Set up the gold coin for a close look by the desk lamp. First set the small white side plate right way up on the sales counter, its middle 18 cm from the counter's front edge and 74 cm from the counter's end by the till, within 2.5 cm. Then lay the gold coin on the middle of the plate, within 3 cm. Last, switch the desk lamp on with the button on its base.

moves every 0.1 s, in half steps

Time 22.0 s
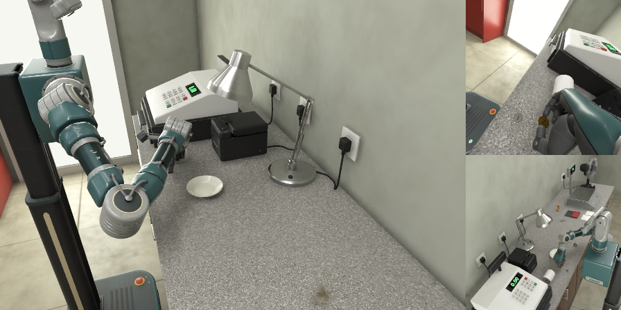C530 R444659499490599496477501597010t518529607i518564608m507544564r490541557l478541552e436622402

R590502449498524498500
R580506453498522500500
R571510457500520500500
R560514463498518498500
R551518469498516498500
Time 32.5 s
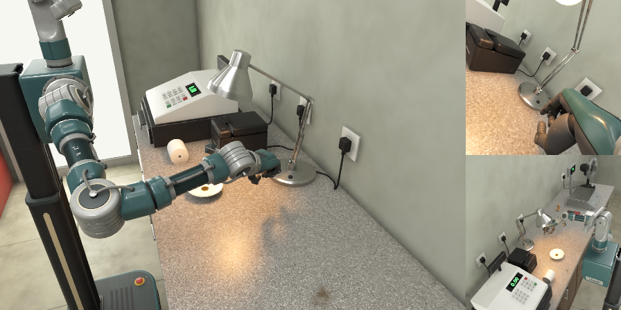C530 R519643464514594530557468575025t518528617i517582629m505554609r489541595l479537578e428611391

Rt497453515i504529496m499553527r498561540l492559537
Ri504517496m500535507r499551516l494557516
Rt499489498m500517500r500526500l498537497
Ri501506498r500512498l501516494
Rl501508496
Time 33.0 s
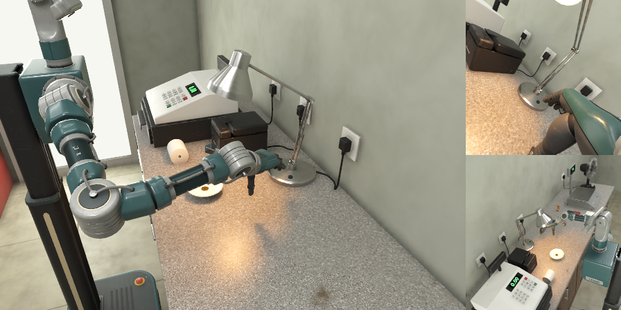C530 R519643464514594530557468575096t515488623i521604625m504605626r488605622l472602604e428611391

hold
hold
hold
hold
hold
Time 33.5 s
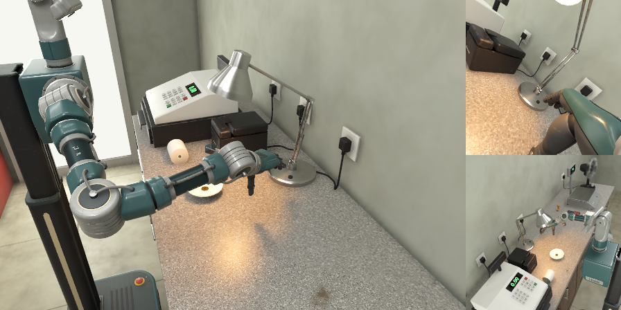C530 R519643464514594530557468575096t515488623i521604625m504606626r488606622l472604602e428611391

hold
hold
hold
hold
hold
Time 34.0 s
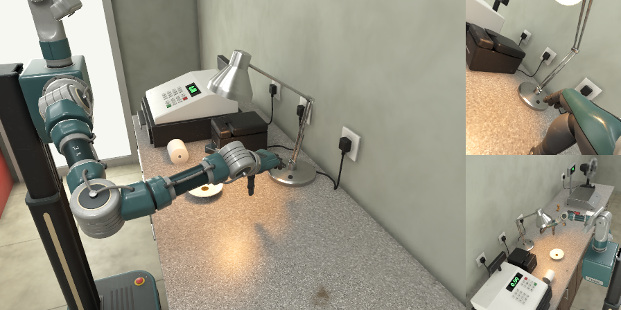C530 R519643464514594530557468575096t515488623i521604625m504606626r488606622l472604602e428611391

done
